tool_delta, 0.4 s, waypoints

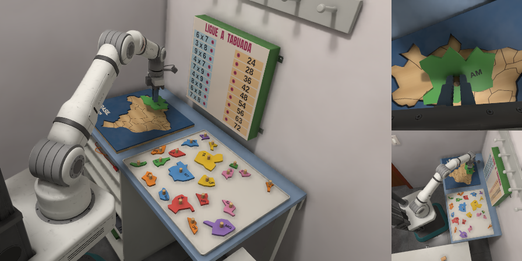R -118 734 1302, 0 100 -1, 41 -1 -91, 10. Camera 1580, 6 57 82, 99 -10 0

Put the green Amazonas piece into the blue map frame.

R478406510500500507490
